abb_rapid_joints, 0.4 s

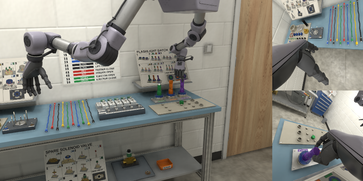R joints 17 38 43 62 -99 -142, 298 -546 1007, 0 -1 -100, -36 93 -1, 12, tips 14 27 124, 22 66 125, 5 43 71, -11 40 63, -27 38 57. L joints 17 27 85 27 -87 3, 492 451 1140, -37 -5 -93, -93 -7 37, 96, tips 15 12 123, 26 -105 124, 5 -106 125, -16 -106 122, -40 -102 103. Torso joints 780. Base. Camera -441 945 1402, 60 -75 -28, -79 -62 -3
T_ROB_R: MoveAbsJ [17.0,38.4,43.2,61.8,-99.0,-142.3], vmax, fine, tool0;
T_ROB_R: g_MoveTo 12.3;
T_ROB_R: Set_thumb [13.9,27.2,123.7];
T_ROB_R: Set_index [22.2,65.9,125.0];
T_ROB_R: Set_middle [5.0,43.2,71.2];
T_ROB_R: Set_ring [-11.3,39.8,63.1];
T_ROB_R: Set_little [-27.1,37.7,56.8];
T_ROB_L: MoveAbsJ [17.5,26.9,84.6,26.5,-87.3,2.6], vmax, fine, tool0;
T_ROB_L: g_MoveTo 96.0;
T_ROB_L: Set_thumb [15.0,12.0,123.1];
T_ROB_L: Set_index [25.9,-105.4,124.4];
T_ROB_L: Set_middle [5.0,-106.2,125.3];
T_ROB_L: Set_ring [-16.1,-106.3,121.7];
T_ROB_L: Set_little [-39.7,-102.0,103.2];
Set_torso [780.2];
Set_base [0.0,0.0,0.0];

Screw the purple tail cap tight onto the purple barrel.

T_ROB_R: MoveAbsJ [-7.2,49.6,64.1,95.3,-66.9,-98.4], vmax, fine, tool0;
T_ROB_R: g_MoveTo 0.0;
T_ROB_R: Set_thumb [16.3,38.0,121.0];
T_ROB_R: Set_index [21.2,55.3,122.2];
T_ROB_R: Set_middle [5.0,43.2,66.4];
T_ROB_R: Set_ring [-11.4,39.9,58.4];
T_ROB_R: Set_little [-27.1,37.7,53.8];
T_ROB_L: MoveAbsJ [17.5,26.8,84.7,26.5,-87.3,2.6], vmax, fine, tool0;
Set_base [0.0,0.1,0.0];
